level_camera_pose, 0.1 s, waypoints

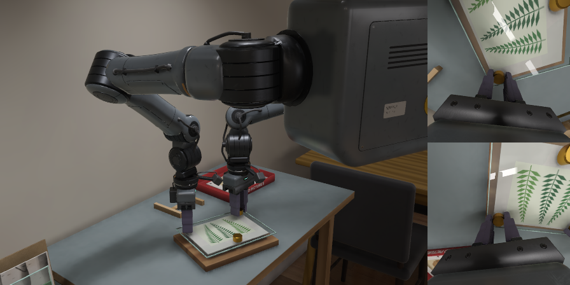R 67 624 1220, 0 100 0, -65 0 -76, 25. L -83 625 1127, 0 100 0, 3 0 -100, 25. Base. Camera 682, 0 32 95, 100 1 0
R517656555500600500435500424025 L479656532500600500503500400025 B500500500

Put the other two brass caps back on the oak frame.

R517657555500600500407500464036 L479657532500600500457500410036
